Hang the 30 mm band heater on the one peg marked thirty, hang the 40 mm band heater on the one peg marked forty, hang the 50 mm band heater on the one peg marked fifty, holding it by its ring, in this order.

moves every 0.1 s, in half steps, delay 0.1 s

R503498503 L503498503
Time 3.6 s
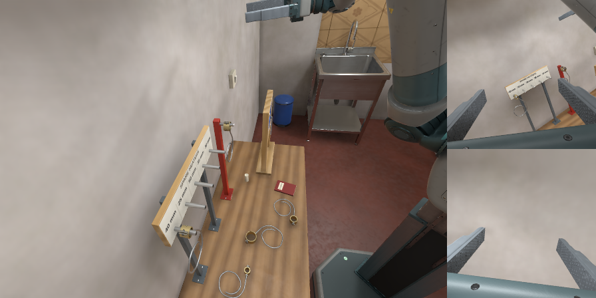C542 R514530441401507510510498599128e571499355 L597555259420507560560522577128e670616170

R499504493500502497500
R492510480500502494493
R479522456500506486500
R467532432500508480495
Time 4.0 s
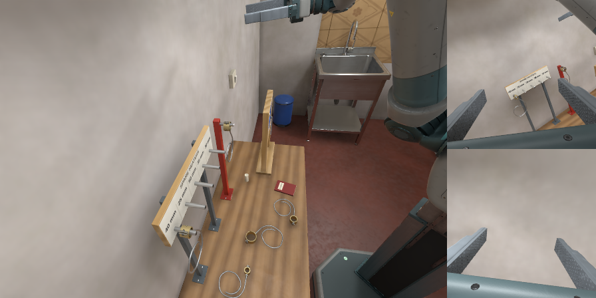C542 R513532439401509511511497599121e570500353 L597555259420507560560522577128e670615170

R456542409502510473500e473564364 L501500499
R452550399502510470495e479578353
R452552393502510470500e487588350
R454554396502510470495e496596356
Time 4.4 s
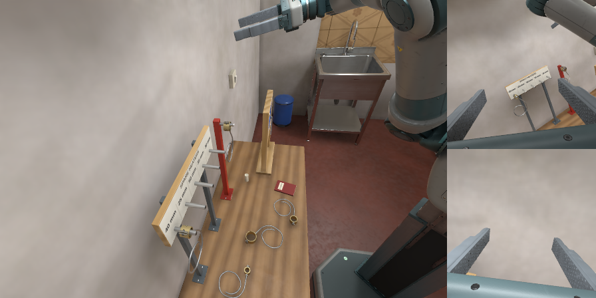C542 R505539423405525517516494598111e566510332 L597555259420507560560522577128e670616170

R457554396500510472500e504598364
R457558396502510473495e506606374
R459558395502510473500e488632382
R460560394502508476495e470660398
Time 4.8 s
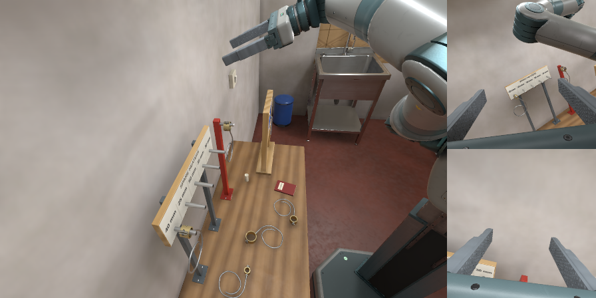C542 R497549404411540524521490597101e566527308 L597555259420507560560522577128e670615170

R461562395502508476500e460678416
R461564395500506477495e464678435
R464566395502504479500e471676450
R470566395500504480495e476672464
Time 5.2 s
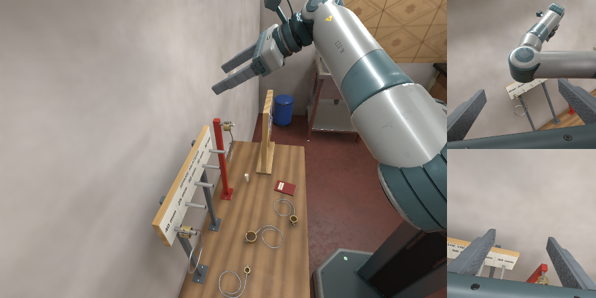C542 R490560384420552529525485596091e561555292 L597555259420507560560522577128e670615170

R473566395500504483500e480670477
R473568395500504483495e485660490
R473570395500502483500e484652504
R473570395502502484495e487640515
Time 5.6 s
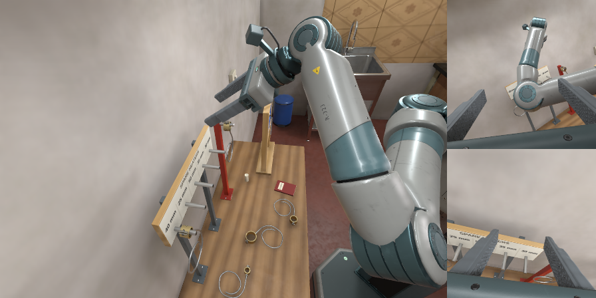C542 R485572365427561532526482595081e557585286 L597555259420507560560522577128e670615170

R474570396500502486500e501622510
R477570397500500486496e510604507
R481572395500500489500e521588502
R483572397500500489495e527574496
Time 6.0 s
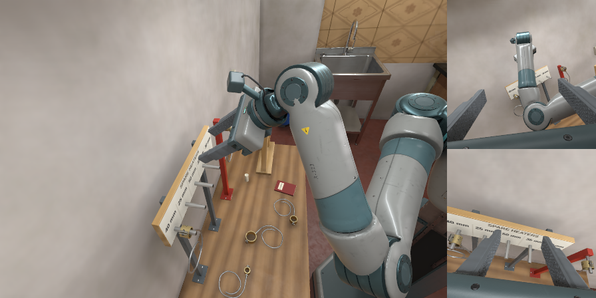C542 R481585346433567534526478594072e557607288 L597555259420507560560522577128e670615170

R484572395499500490500e534564492
R484572395500498492496e525562500
R485574397500498492500e525562503
R485576399500498492497e521552504
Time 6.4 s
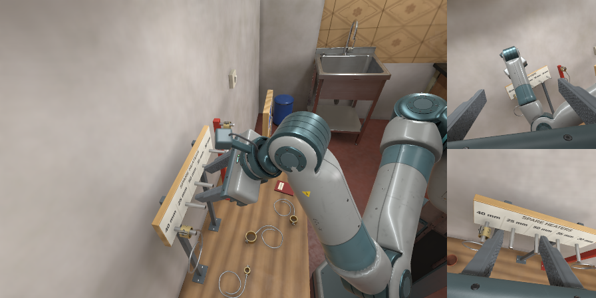C542 R478598326438570535525476594063e562620287 L597555259420507560560522577128e670615170

R478578415e518548507
R470580437499498496500e513544510
R466572469500498497500
R469556494
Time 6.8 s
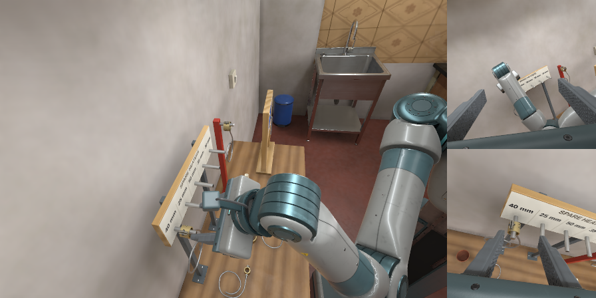C542 R474612311440572535524474594060e566629288 L597555259420507560560522577128e670615170

R477534508
hold
R497502506
hold
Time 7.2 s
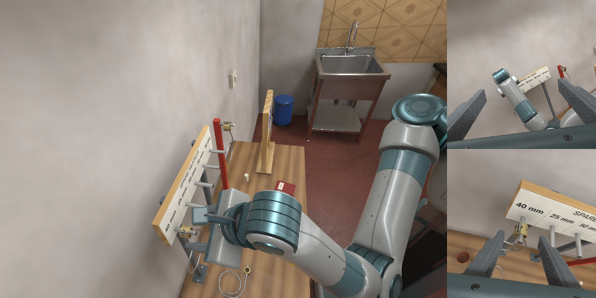C542 R470618311441572535523474594060e566633290 L597555259420507560560522577128e670615170

hold
hold
hold
R500498506
R500498508
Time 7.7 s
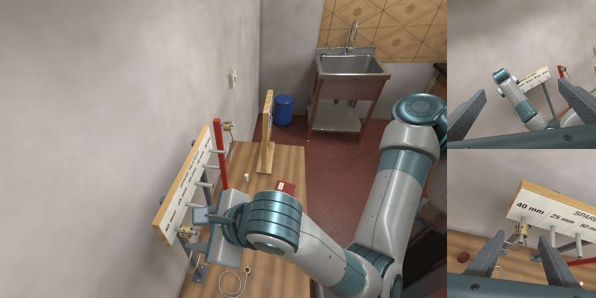C542 R470618311441572535523474594060e566633290 L597555259420507560560522577128e670615170

hold
R501498507
hold
hold
hold
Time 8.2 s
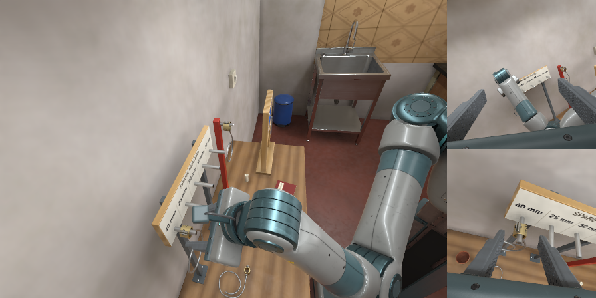C542 R470618312440572535523474594060e566633290 L597555259420507560560522577128e670615170

R490512510
R479526515
R466544522500502500500
R460552525
R462548524
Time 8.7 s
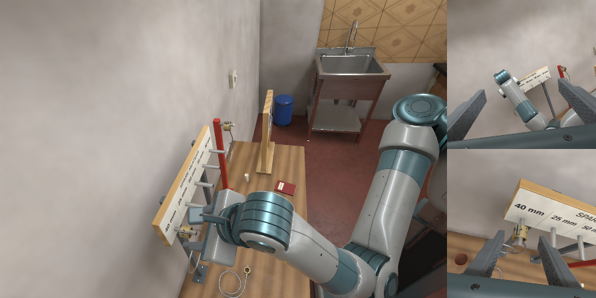C542 R467622313441572535523474594060e565635292 L597555259420507560560522577128e670615170

R470536521
R483520514
R494508508
hold
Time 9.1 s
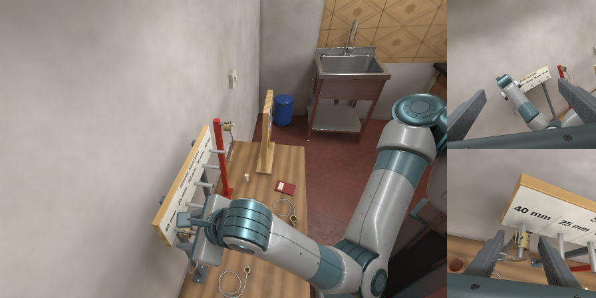C542 R461629317441572536524474593060e563638295 L597555259420507560560522577128e670615170

R501500504499500499460
R500500503499500499460
R500498503500500500460
R501498504500500500471
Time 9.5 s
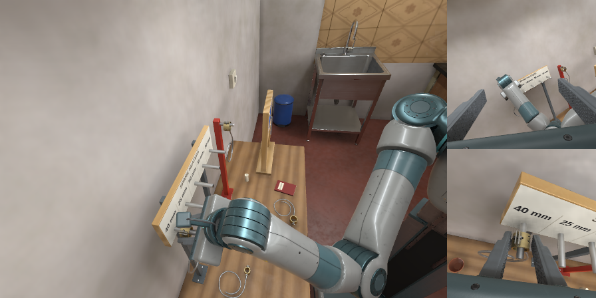C542 R461629317441573535524474594029e563638295 L597555259420507560560522577128e670615170

R501498504
hold
hold
hold
hold
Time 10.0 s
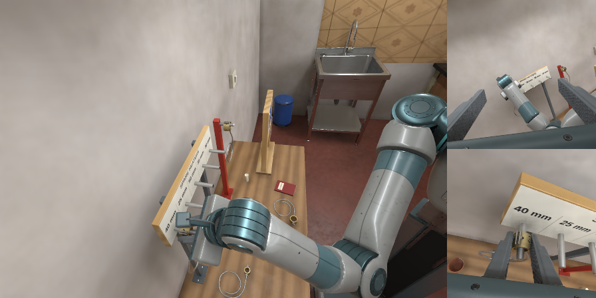C542 R461629317441573535524474594029e563638295 L597555259420507560560522577128e670615170

R513494499499500501500
R528490495e511506494
R545490489e517520500
R560492486e518528504
R571496489e528532500
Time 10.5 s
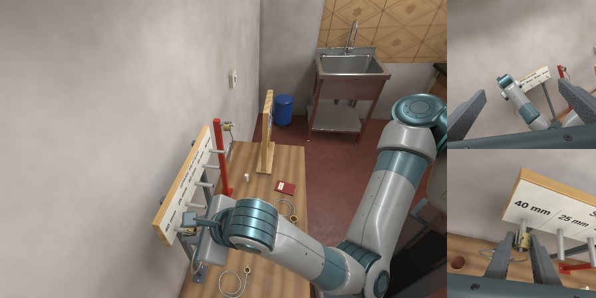C542 R465628316441573535524475594029e565640295 L597555259420507560560522577128e670615170

R578500497e530534502
R576500529e524536507
R570500566e514538517
R557500601e498534527
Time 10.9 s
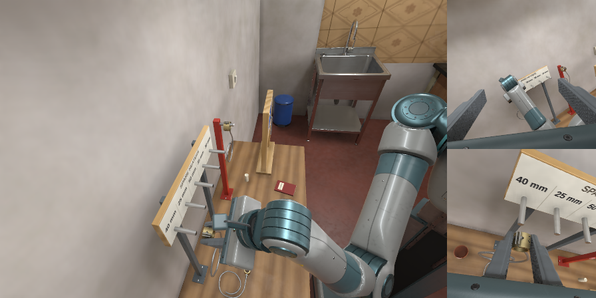C542 R478628315440572535524475594029e570646295 L597555259420507560560522577128e670615170

R544498619
R537498629
R534500629
R534500629e473510532
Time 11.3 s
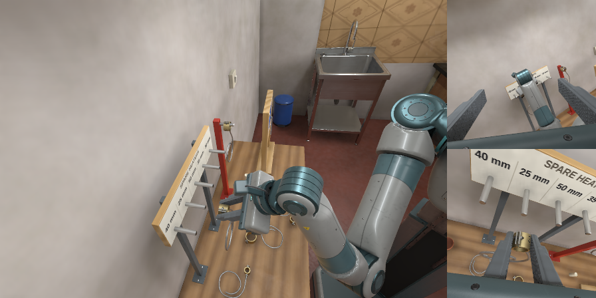C542 R486628333440573534523475594029e569652300 L597555259420507560560522577128e670615170

R534500629e474500522
R534498629e473490515
R534498629e470480507
R534498629e465470507
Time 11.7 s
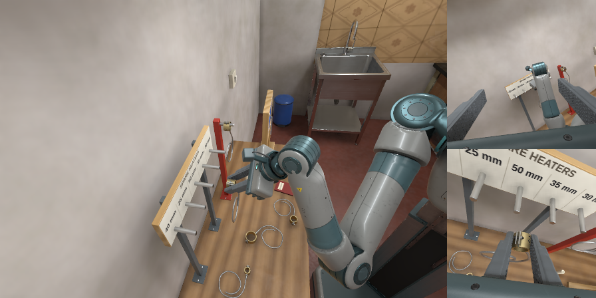C542 R492628355440573534523475594029e564652305 L597555259420507560560522577128e670615170

R533498628e460458502
R520498620e453456509
R505498608e452452511
R485500579e460464514
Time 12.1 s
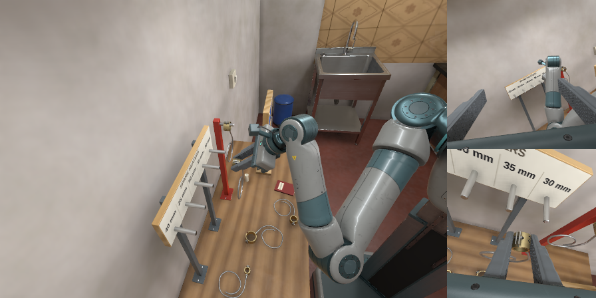C542 R497628376440573534523475594029e557646306 L597555259420507560560522577128e670615170

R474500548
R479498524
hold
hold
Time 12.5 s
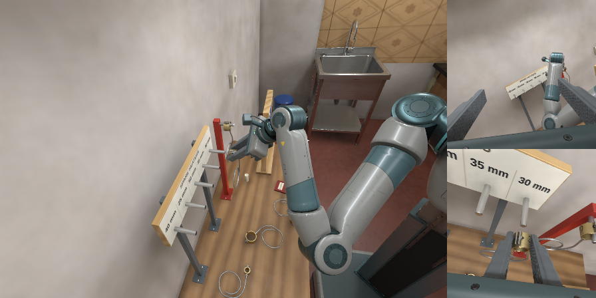C542 R493629387441573535524475594029e550641309 L597555259420507560560522577128e670615170

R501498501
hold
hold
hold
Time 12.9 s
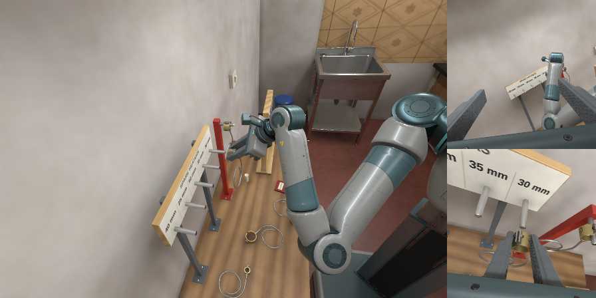C542 R493628387441573535524474594029e550641309 L597555259420507560560522577128e670615170

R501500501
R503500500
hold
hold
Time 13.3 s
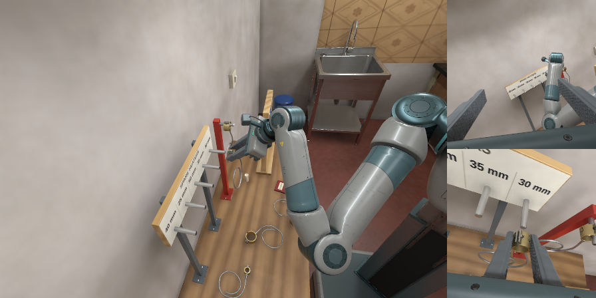C542 R493629387441573535524475594029e550641309 L597555259420507560560522577128e670615170

hold
R499498504501496504500
R493496504504494510500
R489496506504490516500
R482494507504490518500
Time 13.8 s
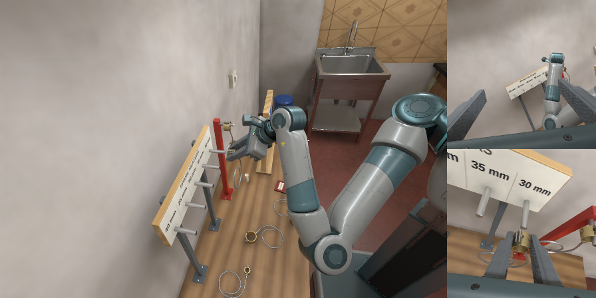C542 R492628387439571535523474594029e551642309 L597555259420507560560522577128e670615170

R470496510503492514500
R460498514
R450498515
R450500515
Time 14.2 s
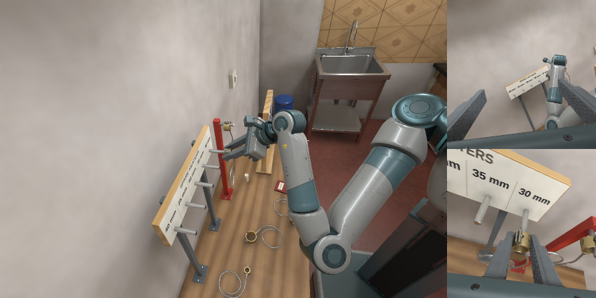C542 R488628388431565533520474594029e552645311 L597555259420507560560522577128e670615170

R459504515
R472508511
R484506507
hold
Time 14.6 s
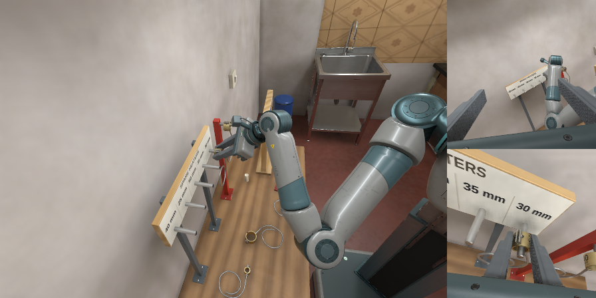C542 R480629390431565533520474594029e549645314 L597555259420507560560522577128e670615170

hold
hold
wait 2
R501500501500500500527
hold
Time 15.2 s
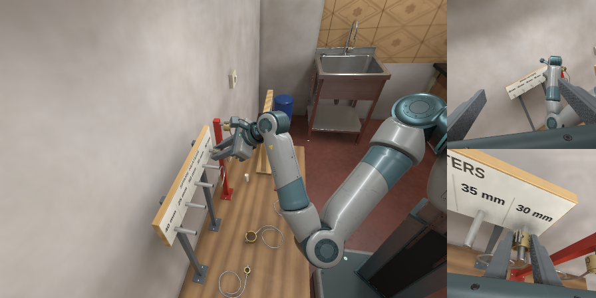C542 R479629390431565533521474594029e549645314 L597555259420507560560522577128e670615170

hold
hold
R501498504
hold
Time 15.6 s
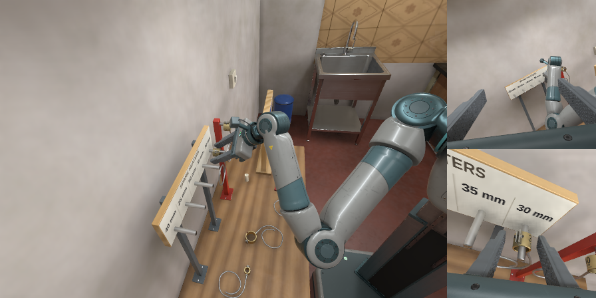C542 R479629390431565533521474594056e550645314 L597555259420507560560522577128e670615170

hold
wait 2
R503498503
hold
hold
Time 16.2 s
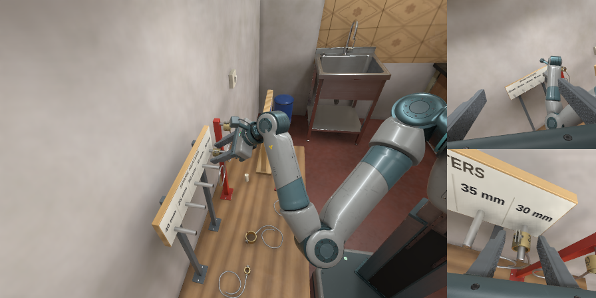C542 R479629390431565533520474594056e549645314 L597555259420507560560522577128e670615170

R514488497
R527474490
R547454479
R562442475
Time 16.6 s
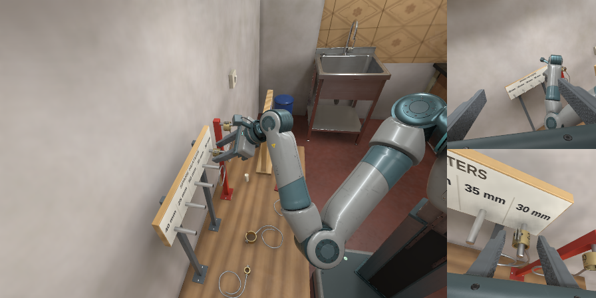C542 R481627389431565533520474594056e549644313 L597555259420507560560522577128e670615170

R574432481496502496500e489418449
R574434498492506491505e476386453
R551448540485508487500e452354474
R529468584480508486505e433336506
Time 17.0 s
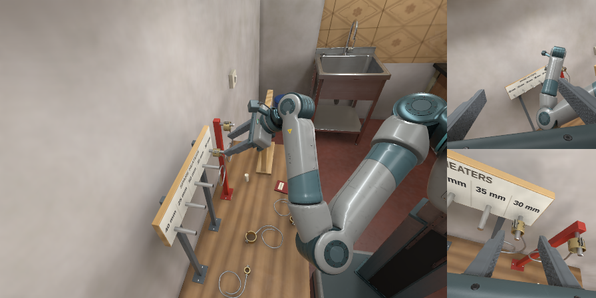C542 R493615386433567532522476595061e547632306 L597555259420507560560522577128e670615170

R516482616476506490500e422318537
R519488627477504497503e429308559
R531486626477502503500e438304574
R541488619479502504500e451310596
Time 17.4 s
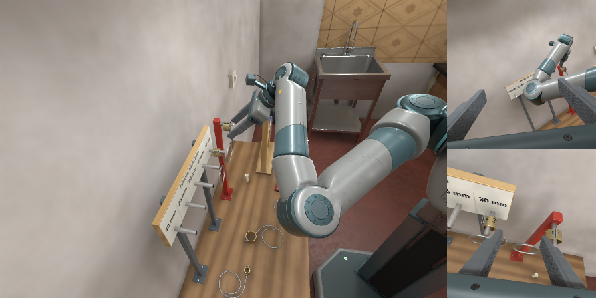C542 R496612405437574524523488596067e534601311 L597555259420507560560522577128e670615170

R534502604482502504500e459364601
R519520585486502503500
R497532557
R484532532497500500503
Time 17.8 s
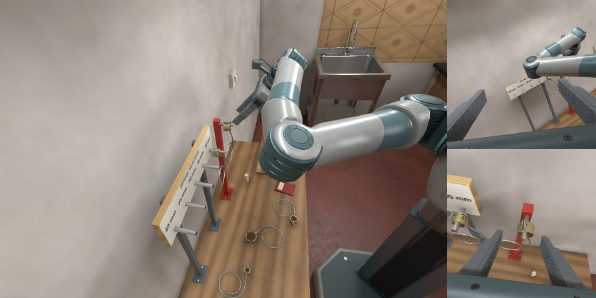C542 R501613423436575516524499597067e526574329 L597555259420507560560522577128e670615170

R486522511
R494508503
hold
hold
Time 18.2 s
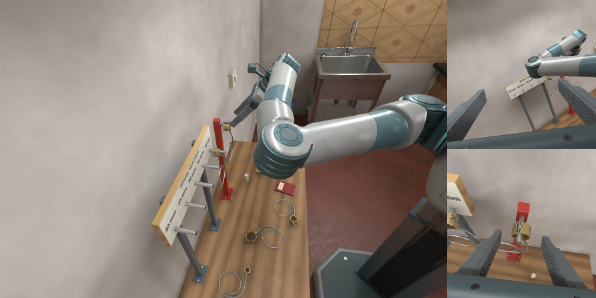C542 R498617425436575516524500597070e524577333 L596555259420507560560522577128e670615170

R503498503
hold
hold
hold
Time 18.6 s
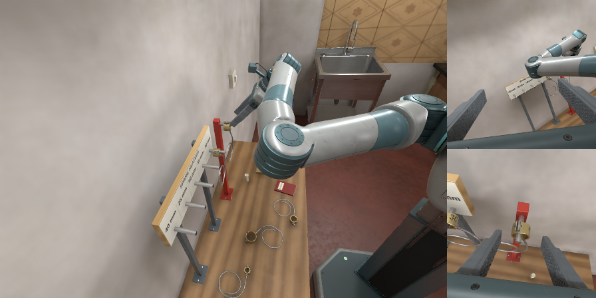C542 R499617425436575516524500597070e524577333 L597555259420507560560522577128e670615170

hold
R504498501
hold
hold
hold
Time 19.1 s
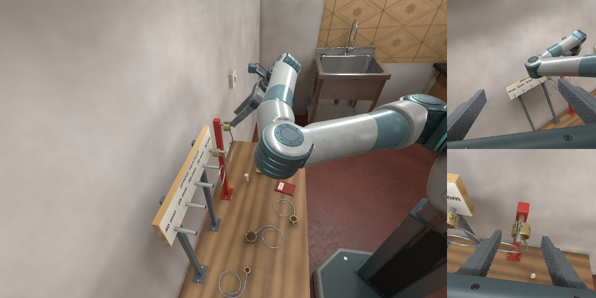C542 R499617425436575516524500597070e524577333 L597555259420507560560522577128e670615170

R490512504
R479526507
R465542510
R457550511499502499500
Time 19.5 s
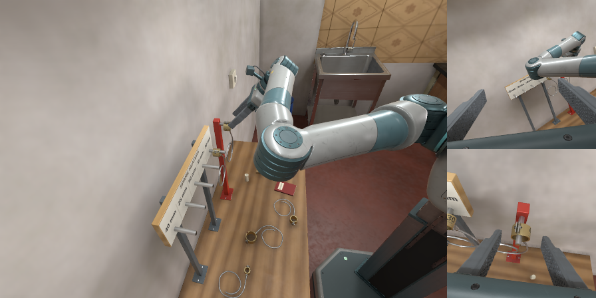C542 R496620426436575516524500597070e523578333 L597555259420507560560522577128e670615170

R460548511
R470538510
R484522507
R494508503500500503500
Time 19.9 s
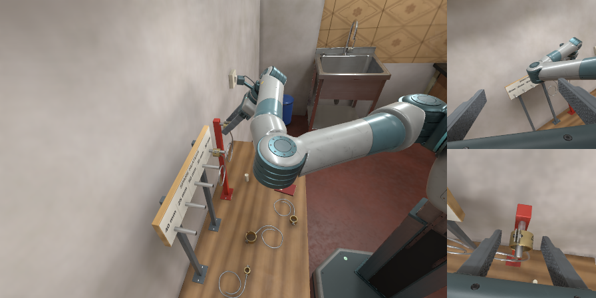C542 R489628427437576516525500597070e523585334 L597555259420507560560522577128e670615170

hold
R501498501501500501460
R501498501500500500460
R501498501500500500460
